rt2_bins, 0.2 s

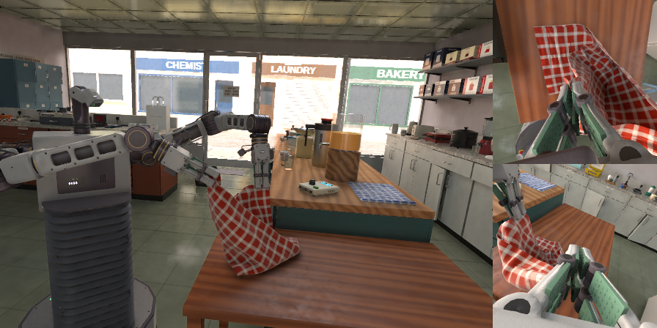R 669 276 1066, 39 79 -47, 90 -45 0, 3. L 583 537 989, 27 -7 -96, 87 -41 28, 3. Camera 1437 -129 1295, -80 56 -21, 56 83 5

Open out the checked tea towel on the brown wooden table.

0 133 104 144 122 125 131 255 115 109 157 121 117 136 254
